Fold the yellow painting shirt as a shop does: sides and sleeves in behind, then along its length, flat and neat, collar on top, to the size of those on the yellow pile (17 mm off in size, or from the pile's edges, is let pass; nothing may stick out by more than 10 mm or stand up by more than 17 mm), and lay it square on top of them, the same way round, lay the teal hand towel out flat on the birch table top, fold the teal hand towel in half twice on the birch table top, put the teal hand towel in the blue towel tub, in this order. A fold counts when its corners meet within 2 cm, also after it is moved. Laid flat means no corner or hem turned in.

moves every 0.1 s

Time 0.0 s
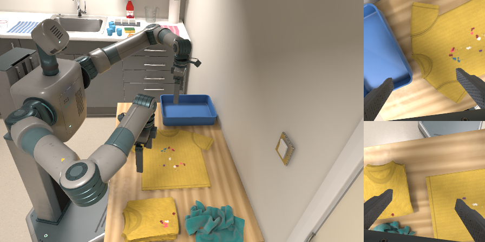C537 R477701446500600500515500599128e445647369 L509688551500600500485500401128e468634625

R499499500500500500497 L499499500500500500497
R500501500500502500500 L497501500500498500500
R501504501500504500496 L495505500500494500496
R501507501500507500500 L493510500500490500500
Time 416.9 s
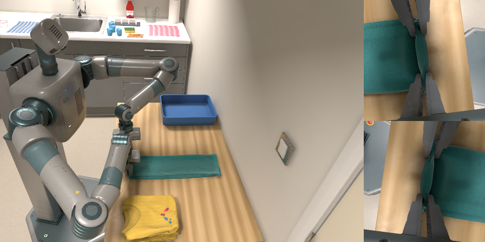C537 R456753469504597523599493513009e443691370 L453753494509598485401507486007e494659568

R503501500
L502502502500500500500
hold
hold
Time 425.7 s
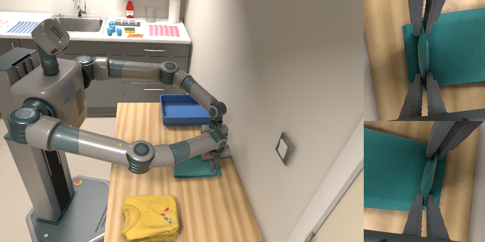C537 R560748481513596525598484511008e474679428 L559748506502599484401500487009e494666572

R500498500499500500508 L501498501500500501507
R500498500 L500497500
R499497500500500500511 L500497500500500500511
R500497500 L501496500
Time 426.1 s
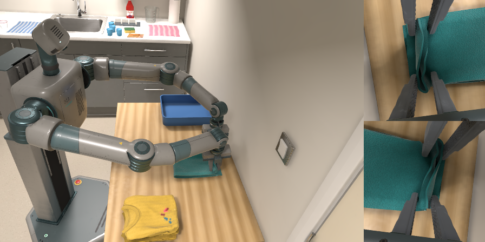C537 R560747481512596524598485511027e474679429 L559748506502599484401499487027e494666571

R501496500500500499511 L501496500500500499511
R502496500500500498500 L502496500
R502496500500500498511 L502496500500501500511
R502496500 L502496500
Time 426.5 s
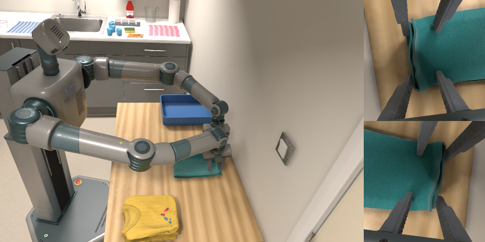C537 R562747481514596524598483511049e474678429 L561747506502599484401500487049e494666571

R502495500500500499511 L501496500500500500511
R501494500501501498500 L501495500
R500493500 L501494500
R499492499 L500492500500500499500
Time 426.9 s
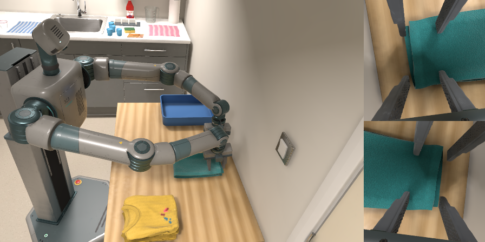C537 R562745482516596525598481511060e474678429 L561745506502599484401500487060e494665570

R499491499500500499500 L499491500501500498500
R498488499500500499500 L499489501e500492500
R497486499500500498500 L499486501501500498500
R497483498 L498483501500500498500
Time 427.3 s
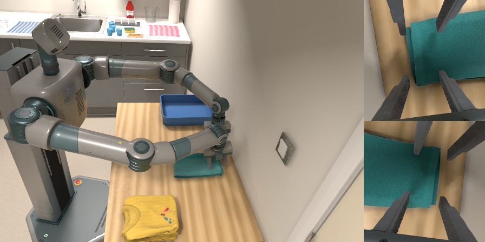C537 R562741481517595525597480510060e474676427 L562742506504599485401502487060e494662571

R496481497 L498480501500500498500
R496478496500500499500 L497479502500500497500
R494477497 L497477502
R494475496500500499500 L496475502501500498500
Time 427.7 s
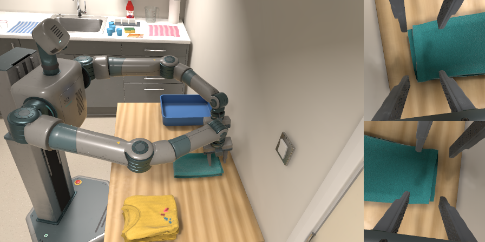C537 R561734480518595524597479511060e474673423 L561735507507599485401505487060e493658574

R494475496501500499500 L496474501501500498500
R495482497 L497481500
hold
hold
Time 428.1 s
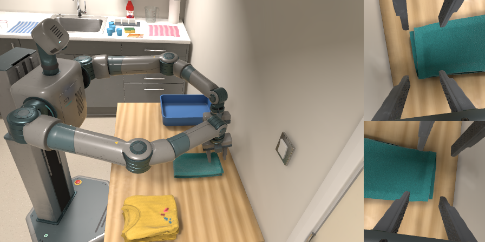C537 R560729480519595525597478510060e473670420 L561729507509599485401507487060e493654576

R499499499
hold
L498499500
hold
hold
L498499500
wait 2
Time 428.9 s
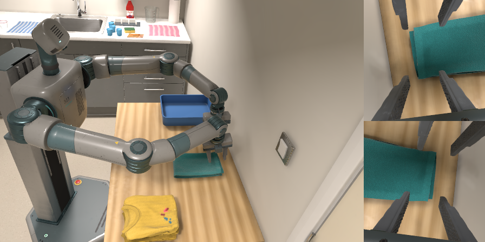C537 R560729479519595525597478510060e473670420 L560729507508599485401507487060e493654576

hold
R501506499499500499488
R504514498499500498476
R506520497498501497500
R506520497498501497487
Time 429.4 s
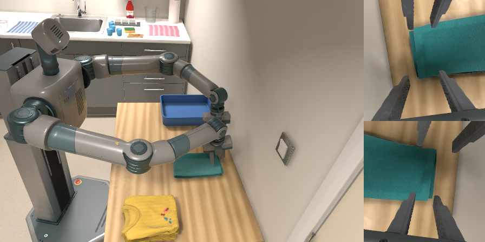C537 R562733479520595524597477510036e473672421 L560729507509599485401507487060e493654576

R505519498498501497500
R504518498498500497489
R504517498498500497500
R504516499
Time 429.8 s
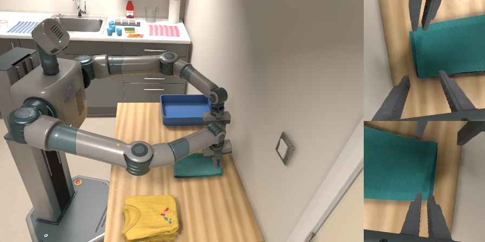C537 R564740478523595521596474511012e473675422 L560729507509599485401507487060e493654576

R503515500499500498500
R502514500
R501513499
R501513499
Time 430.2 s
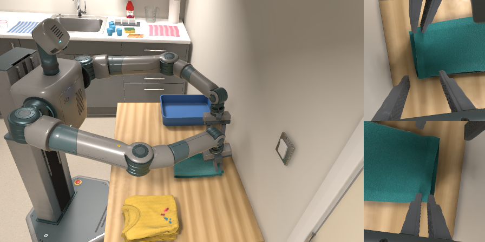C537 R565745478525595520596473511012e473678423 L560729507509599485401507487060e493654576

R501512499
R500512500
R500510501
R500509500
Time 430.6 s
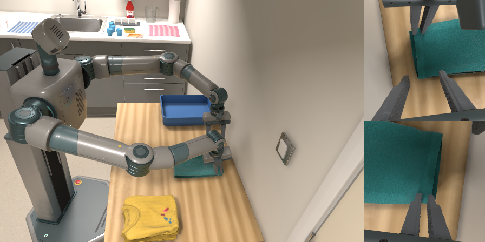C537 R566750478525595520596473511012e473680425 L560729507509599485401507487060e493654576

R500505500
hold
hold
L499499500
hold
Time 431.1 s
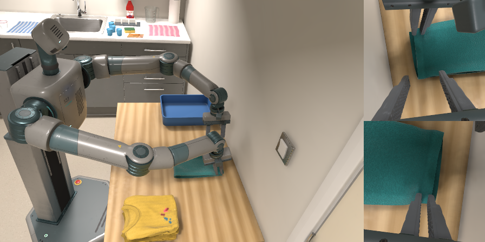C537 R566751478525595520596473511012e473681426 L560729507509599485401507487060e493654576

hold
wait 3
R498493499501501500503
R497486499501500500505
R496480498502500500500
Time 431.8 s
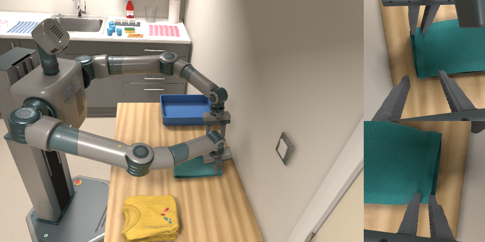C537 R566749478525595521596473510017e473680425 L560729507508599485401507487060e493654576

R495478498502500500500
R494479498502500500500
R493481499502499500507
R491484499500496499500
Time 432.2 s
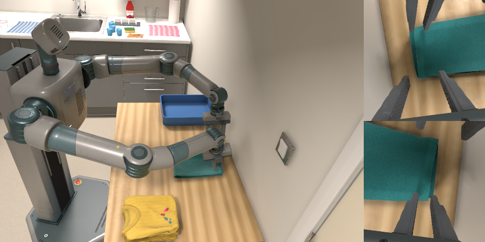C537 R564742478525594523596472510024e473677421 L560729507509599485401507487060e493654576

R488485499498492498505
R484486498496489497500
R480487498496487497505
R476488498496487497500
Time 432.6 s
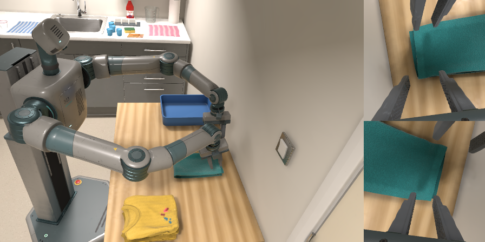C537 R559738478525594523592470524034e472675415 L560729507508599485401507487060e493654576

R473489498496487498505
R471489499496487498500
R470490500496487497506
R471491500496487497500
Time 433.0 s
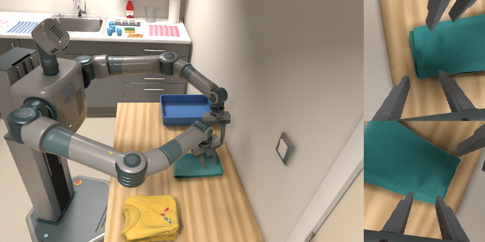C537 R550734478525594522586468539045e469673407 L560729507508599485401507487060e493654576

R471493500496488497505
R474494500496488498500
R476496501496487498500
R478497503495486498500
